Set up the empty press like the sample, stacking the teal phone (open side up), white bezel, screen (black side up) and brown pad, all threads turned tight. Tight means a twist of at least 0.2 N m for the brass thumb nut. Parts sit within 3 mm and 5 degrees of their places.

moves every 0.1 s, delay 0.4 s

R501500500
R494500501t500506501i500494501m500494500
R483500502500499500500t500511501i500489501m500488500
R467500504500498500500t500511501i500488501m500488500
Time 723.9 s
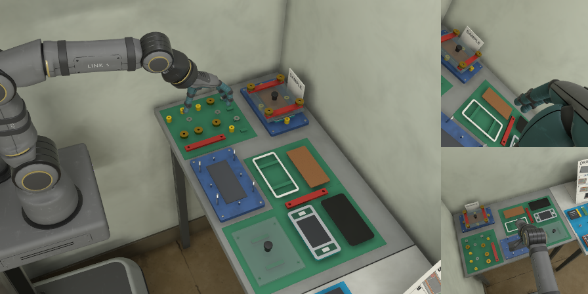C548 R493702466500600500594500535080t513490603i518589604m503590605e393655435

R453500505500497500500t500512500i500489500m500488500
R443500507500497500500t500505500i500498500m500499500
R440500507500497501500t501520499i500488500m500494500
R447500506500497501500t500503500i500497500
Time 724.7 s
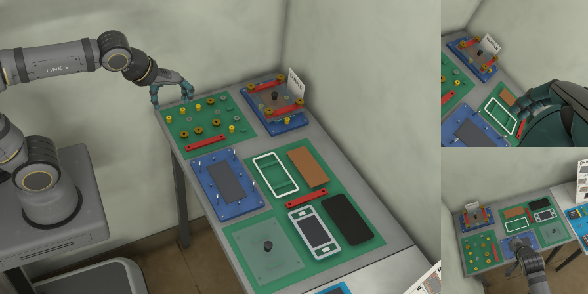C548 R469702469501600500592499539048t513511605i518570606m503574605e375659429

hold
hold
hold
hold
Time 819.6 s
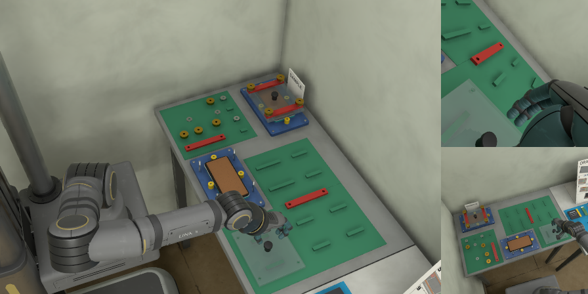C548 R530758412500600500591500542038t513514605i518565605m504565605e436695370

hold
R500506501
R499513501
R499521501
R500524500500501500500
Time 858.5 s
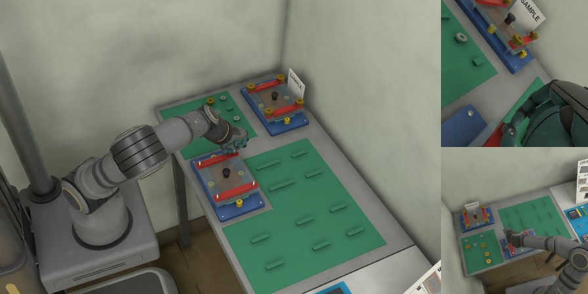C548 R511764484500600500585500553006t515525591i515550592m505538554e463676407

hold
Rt500502499i500498499
R500499500t499500500i500499500
R500498500t500499500i500501500
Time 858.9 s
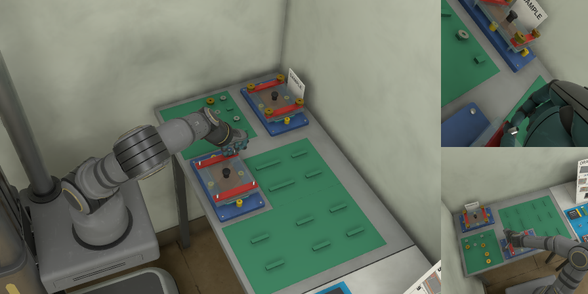C548 R511766484500600500585500553006t515525591i515550592m505538554e464677407

R500496500t500498500i500502500
R500489501t500497500i500503500
R501482505501499500500t500493501i499509500m500499504
R503482519501491500500t500495500m500499506
R504486535500482501500m500499506e523517502
R506495548500472501500m500500504
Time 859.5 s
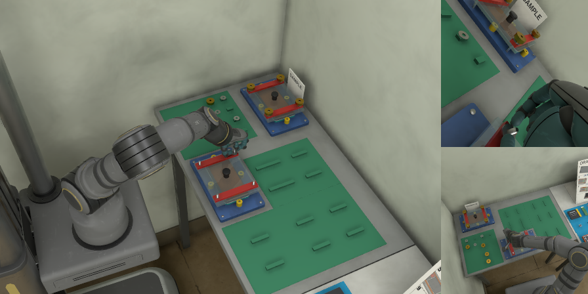C548 R511765484500600500585500553007t514524590i515551592m505538554e464676407

R506502553500466500500m500500503
R507507554500461500500
R506509554500459499500
R506509552501459500500e542564527
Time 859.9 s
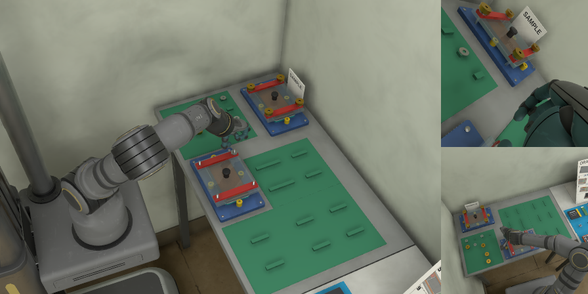C548 R511760490500600500579500561017t514519591i514559592m505537559e466677407

R505508548501460500500
R504507538501464500500
R503505527501469499500
R502502514501480499500
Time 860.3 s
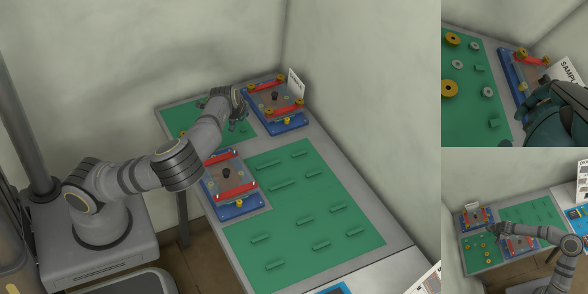C548 R513761510499600499545501589017t514519590i514560592m505537562e482694413

hold
hold
hold
hold
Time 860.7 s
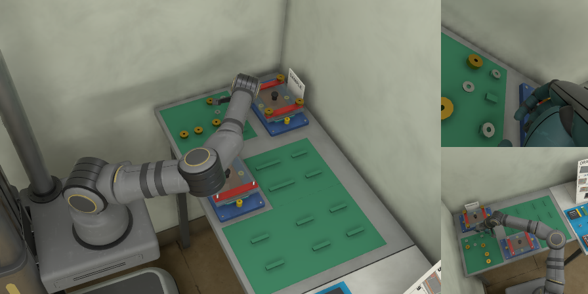C548 R515764525499600500501500600017t514519590i514560592m505537562e491713425

hold
R499506500
R497513501
R496522501
R496525501
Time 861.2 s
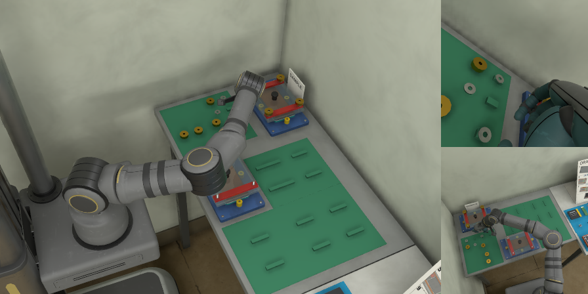C548 R515764526500600500492500600017t514519590i514560592m505537562e492715427

R497523500e502511501
R498517500e502510502
R499510500
hold
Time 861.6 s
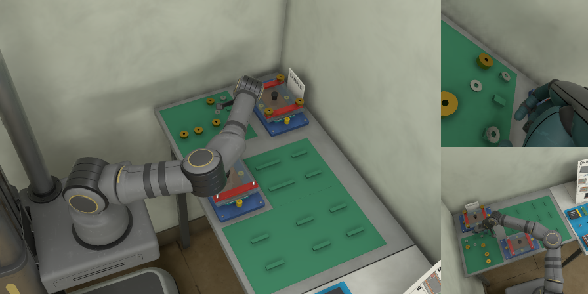C548 R514769526500600500492500600017t514519590i514560592m505537562e492716427

hold
hold
hold
hold
